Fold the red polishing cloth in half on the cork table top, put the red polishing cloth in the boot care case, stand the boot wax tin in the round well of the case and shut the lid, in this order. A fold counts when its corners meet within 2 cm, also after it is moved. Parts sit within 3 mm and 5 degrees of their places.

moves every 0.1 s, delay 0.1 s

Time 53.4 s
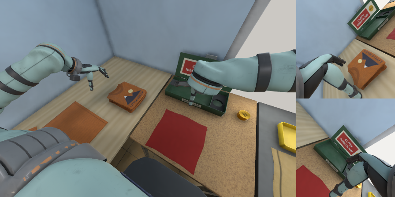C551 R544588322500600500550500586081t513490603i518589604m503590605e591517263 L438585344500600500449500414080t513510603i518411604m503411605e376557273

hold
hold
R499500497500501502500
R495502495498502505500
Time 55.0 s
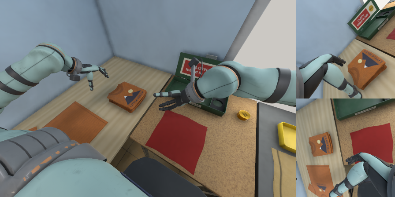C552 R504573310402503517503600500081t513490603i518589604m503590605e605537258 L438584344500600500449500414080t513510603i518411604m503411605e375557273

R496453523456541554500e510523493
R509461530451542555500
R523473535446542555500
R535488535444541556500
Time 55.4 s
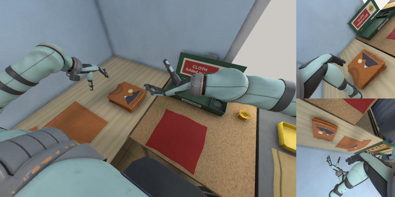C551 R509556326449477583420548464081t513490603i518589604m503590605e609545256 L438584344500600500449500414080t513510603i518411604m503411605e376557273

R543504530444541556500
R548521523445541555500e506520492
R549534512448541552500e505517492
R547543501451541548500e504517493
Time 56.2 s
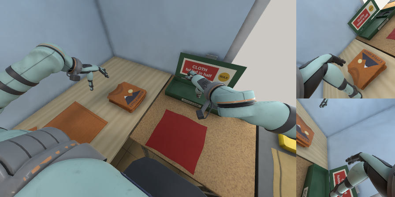C551 R548590328506591542477461589081t513490603i518589604m503590605e614560248 L438585345500600500449500414080t513510603i518411604m503411605e375557273

R523536462470534518500
R519529461474531513500e501509495
R516523463478527509500e500509496
R513518467481522505500e500507497
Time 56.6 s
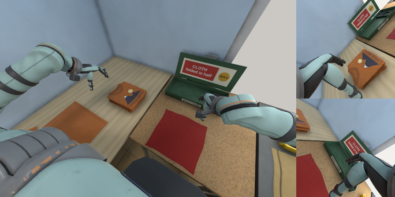C551 R556605311495600503527499596081t513490603i518589604m503590605e615565245 L438584344500600500449500414080t513510603i518411604m503411605e375557273

R511513471484518503500e500506497
R508509477488514501500e500504498
R506506482492510500500e500503499
R504503487494506500500e500503499
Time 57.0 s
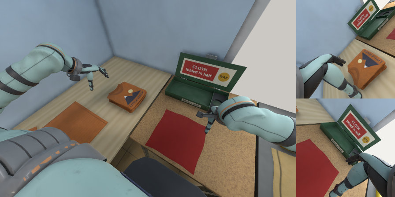C551 R560610300490598486547517586081t513490603i518589604m503590605e615567244 L438585345500600500449500414080t513510603i518411604m503411605e375557273

R503500493497504500500e499501500
R501499497
hold
hold
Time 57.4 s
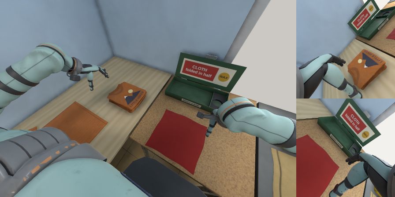C551 R560610298490598483550520584081t513490603i518589604m503590605e615567243 L438585345500600500449500414080t513510603i518411604m503411605e376557273

hold
hold
hold
R501497498
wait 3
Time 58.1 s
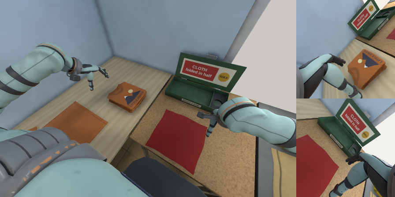C551 R560610298490598483550520584081t513490603i518589604m503590605e615567243 L438585345500600500449500414080t513510603i518411604m503411605e375557273

L501499499
L502502498499499499500e502505503
L505507498497498498500e503510506
L510513498495497496500e505516509
L516518497493496495500e507521512
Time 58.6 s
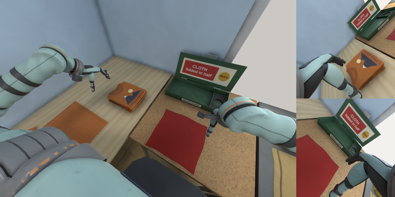C552 R560610298490598483550520584081t513490603i518589604m503590605e615567243 L440588344503600495452497413080t513510603i518411604m503411605e376561275

L523521496491495494500e510526516
L530525495489495494500e514529522
L539526495489497494500e520532527
L547525493489498495500e525532531
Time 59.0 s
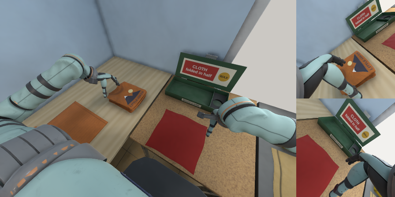C551 R560610298490598483550519584081t513490603i518589604m503590605e615567243 L454600342513597480457487411080t513510603i518411604m503410605e383573284

L554522490489499496500e530529535
L560519487490501498500e536526539
L563514484492503501500e542521542
L563510481494504502500e546515542
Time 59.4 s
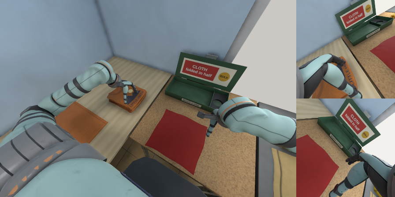C551 R560610298490598483550519584081t513490603i518589604m503590605e615567243 L479609337514593465456474414080t513510603i518411604m503411605e398584302

L560506480498504504500e548508540
L556501479501505506500e549501539
L549498479504505506500e549494535
L542497481506504506500e545490530
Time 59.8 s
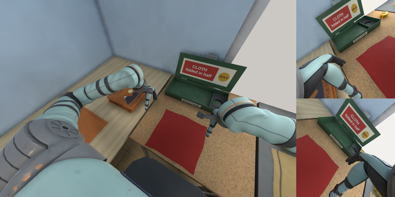C551 R560610298490598483550520584081t513490603i518589604m503590605e615567243 L503612328503593465452470417080t513510603i518411604m503411605e419585319

L534496484508504506500e542486526
L527496487509504506500e536484521
L520496490509503505500e530485515
L514495493507502503500e523487511
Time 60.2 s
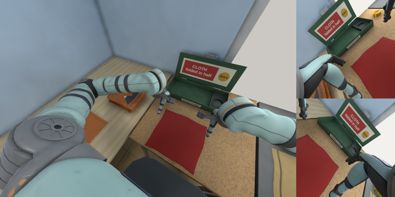C551 R560610298490598483550520584081t513490603i518589604m503590605e615567243 L515611324492597478451477416080t513510603i518411604m503410605e435578329

L509496495505501502500e515491507
L505497497503501501500e509495504
hold
hold
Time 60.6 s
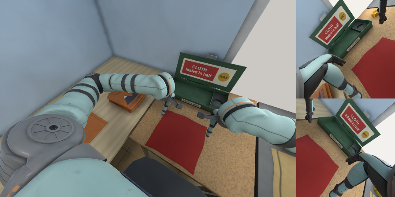C552 R560610298490598483550520584081t513490603i518589604m503590605e615567243 L518610323490598483450480416080t513510603i518411604m503411605e440575331

hold
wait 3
L500498498
L499497498
hold
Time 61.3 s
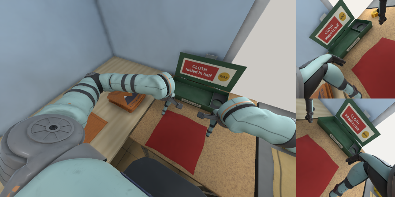C552 R560610298490598483550520584081t513490603i518589604m503590605e615567243 L518610323490598483450480416080t513510603i518411604m503411605e440574331

hold
hold
R497501495t500505501i500495501m500495500 L498502495501500499500t500495501i500505501m500505500
R494505490501500499500 L495505490502500499500
R490511484502500498500i500495501m500495500 L491511485503500499500i500505501m500505500
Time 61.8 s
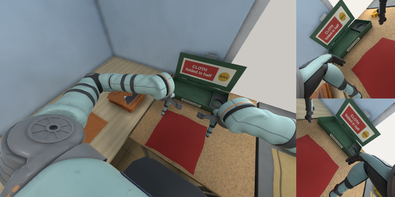C552 R559611297490598484550519584081t513492604i518586605m503587605e615567243 L517611321491598484450481416080t513508604i518414605m503413605e439575330

R487518479504500497500t500505500i500496500m500495500 L488519480504500498500t500495500i500504500m500505500
R486526477506500496500t500505501i500497501m500499500 L487526477506500496500t500494501i500503501m500501500
R486531478506500496500t500517501i500490501m500495500 L487531478507500495500t500483501i500510501m500505500
R489530484507500496500t500503500i500499500m500499500 L490530484507500496500t500497500i500501500m500501500
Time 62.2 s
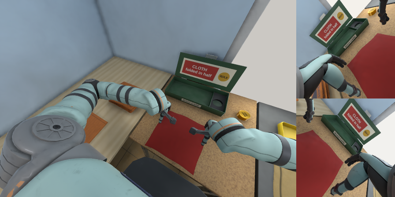C551 R554621288495599491551511585071t513498605i518581606m503583605e612576242 L512621313495599491449490415071t513501605i518419606m504417605e433586324

R493527490506500496500t500511500i500493500m500495500 L494526490507500496500t500489500i500507500m500505500
R497519494504500497500t500493499i500504499m500499500 L497519494505500497500t500508499i500496499m499500500
R499511496503500499500m499500500 L499511497503500499500m500499500
Rm500501500 L499504498m500499500
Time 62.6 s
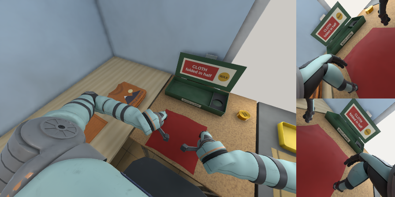C551 R552631285500600499551501586061t513504605i518577606m504579605e610584239 L510632310500600500449500414061t513496605i518423606m503420605e430592319

R500500498m500501500
Rt500498500 L500499499
hold
hold
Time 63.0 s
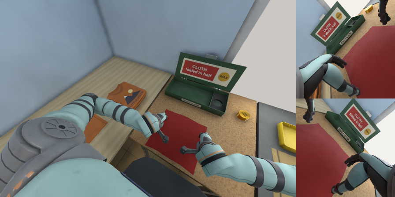C551 R552632284500600499551501586070t513498605i518580605m503580605e610585239 L510633310500600500449500414070t513502604i518420605m503420605e429593319

hold
R500502500 L500502499
R500507500 L500506500500500499500
R499512500501500499500 L500511500
R500515500 L499515499
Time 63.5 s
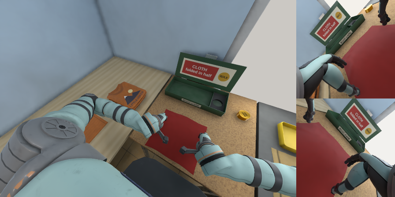C551 R552636285500600500551500586070t513498605i518580605m503580605e609586238 L510636310500600500449500414070t513502604i518420605m503420605e429593318

R500514499 L499514499
R500511499 L500511499
R500508499 L500507499
R500505499 L500505499
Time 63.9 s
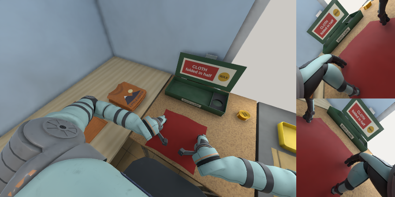C551 R552642285501600500551499586070t513498605i518580605m503580605e608589237 L510642310501600500449500414070t513502604i518420605m503420605e428595316

R499503499 L500503499
L500501499
R500502499
L500500499500500500500
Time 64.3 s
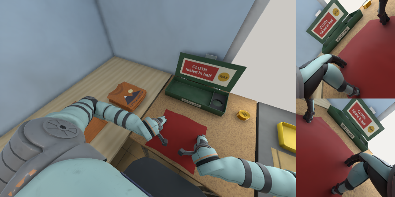C551 R552642285501600500551499586070t512498605i518580605m503580605e608589237 L510643310501600501449501414070t513502604i518420605m503419605e428595317

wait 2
Rt500505500i500495500m501494501 L500501500t500495500i500505500m500505500
R499501499
Lt500494500m500506500
Rt500505500i500495500m500495500 Lt500493501i500504500
R499500498t500506500i500495500m501500500 L499501499i500505500
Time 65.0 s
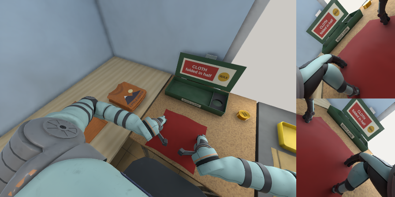C551 R552642286501600501551499586065t512500604i518576605m503580605e608589237 L510643310501600501449501414066t513501604i518424605m503421605e428595317

Lt500493501m500506501
R500501499t500506500i500495500 Lt500494500i500505500
Rt500506500i500495500m500499500 Li500505500
Li500505500
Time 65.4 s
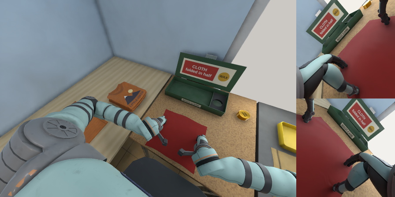C551 R552642285501600501551499586061t512503604i518572605m503580605e608589237 L510642310501600501449501414060t513499604i518429605m503422605e428595317

Rt500506500i500495500 Lt500494500i500505500m500501500
R499500499t500506500 Lt500494500i500505500
R499500499500500500500t500506500 L499502499t500493500i500505500
Rt500506500i500495500 Li500505500
R500501499 Lt500498500
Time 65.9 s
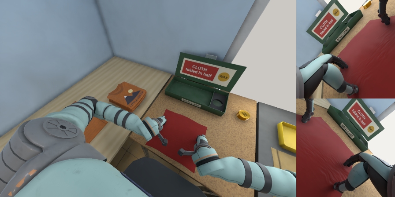C551 R552642285501600501551499586056t512506604i518570605m503580605e608589237 L510642310501600501449501414056t513496604i518433606m503422605e428595317

Ri500495500 Lt500497500i500501499
Rt501501500 L500501499t500491500i500505499m500503500
Lt501484500i500509499m500505500
L499502499t501480499i500511499m500507500
Rt500503500i500499500 Lt501481499i500509499m500508500
Rt501509500i500495499m500497500 L500501500t501481498i500506499m500508500
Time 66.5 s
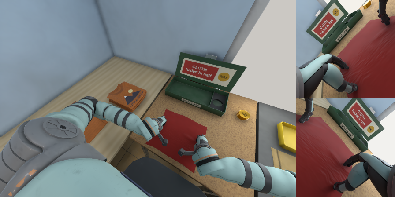C551 R552642285501600501551499586056t512506604i518570605m503580605e608589237 L510642310501600500449501414045t513491604i518443604m503424605e428595317

Rt501515499i500491499m500495500 Lt501483498i500505499m500508500
Rt501519499i500488499m500493500 Lt501485497i500506499m500509499
Rt501519498i500490499m500493500 Lt501489498i500507499m500509500
R500500500t501518498i500493499m500492500 L499502498t500493498i500506499m500510499
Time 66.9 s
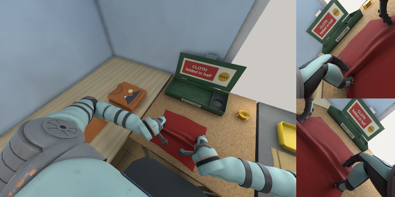C551 R552642285501600500551499586044t512512604i518561605m503577605e608589237 L510643310501600501449501414020t514473602i518450603m503430605e428595316

Rt501516497i500494499m500491500 L499502498t500495499i500505499m500510499
Rt501510498i500494499m500491500 Lt500495499i499505499m500510499
R499500498t501507498i500494499m500490499
R499501497t500505499i500495499m500491499 Lt500495499i499505499m500509500
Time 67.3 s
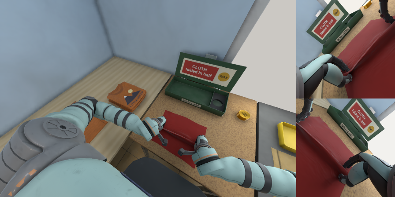C551 R552642285501600501551499586020t514530601i518553603m503572605e608589236 L510643310501600501449502414013t514469602i517453603m503434604e428595316

Rt500504499i500496499m500491499 Lt500494498i500506498m500509499
Rt500504500i500496500m500492500
R499500498 Lt500494498i500507498
Rt500503500i500497500m500492500 L499502498m501507499
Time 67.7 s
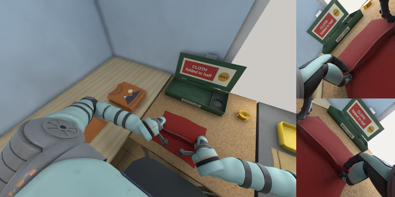C551 R552642285501600501551498586011t514534601i518548603m503567604e608589236 L510643310501600501449502414009t514468602i517453604m503438604e428595316

Rt500503499i500497499m500492499
Rt500504499i499496499m500492499 Li500507498
Ri499495499m500493499 Lt500494498m500504500
Rt500505499 L499502498t500493498i500508497
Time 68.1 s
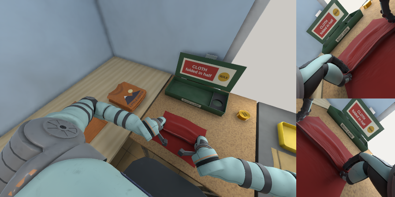C551 R552642285501600501551499586007t514535601i517548603m503562604e608589237 L510643310501600501449502414005t514467602i517455604m504444603e428595316

R499501498m500495499 Lm500502500
Rt501506498i500494498m500495500 Lt500493498i499509497m500502500
Lt500493498m500502500
Rt501506498i500493498m500496500
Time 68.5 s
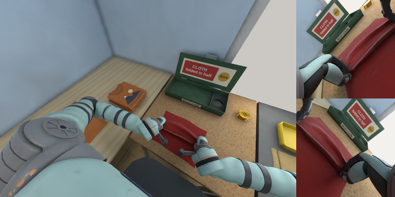C551 R552642285501600501551499586004t513536602i517548604m503557604e608589237 L510643310501600501449502414003t514466602i518455604m504446604e428595316

Rt501507498 Lt500492497i499510496m500502500
Ri500492498 L499502498
R499499499t501508497 L499501498499501501500t501491497i500511496
R499496499498501501500i500491497m500498500 L499497498
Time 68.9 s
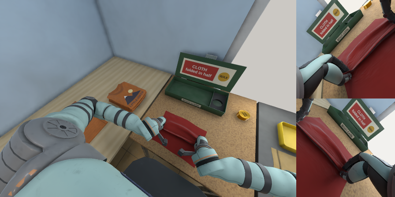C551 R552642285501600501551499586002t514536602i518548604m503555604e608589237 L510643310501600501449501414002t513466602i517455605m504448604e428595317

R499491499498501502500t501509497 L500492499498501502500m500501500
R499486500498500502500i499491497 L501487500497501503500t501490497i498511496
R501484501497500502500m500498500 L501484501497500502500i498511496m500502500
R501485501497500502500t501509496i499490496 L501485501497500502500
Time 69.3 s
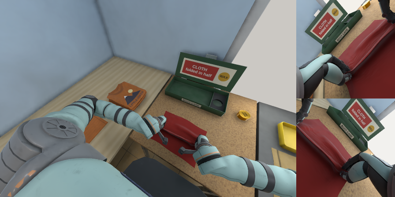C551 R552638285498600497552503585001t514536602i518547605m503553604e609587237 L510639310498600497448497415001t513466603i518456605m504449604e429593318

R501489500498500501500t501510496i499489496 L501488500t502489496i499512496m500502500
R501493500 L501492500499500501500i499513495
R500497500499500500500m500499500 Lt501488495
Rt501511496 Lm500501499
